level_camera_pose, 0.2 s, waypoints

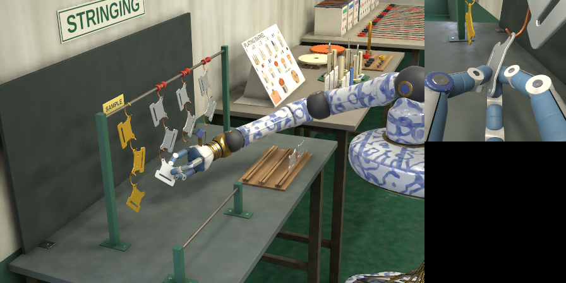R -149 765 1631, -75 10 -65, -58 37 73, 0, tips 0 -12 145, 6 2 146, -5 2 146. Base. Camera 855, -1 38 92, 100 4 0
R463691658425510435442537573000t500500500i500500500m500500500 B500500500

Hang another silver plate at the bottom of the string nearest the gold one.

R462692660421509439441518579000t500508496i487494492m513493492
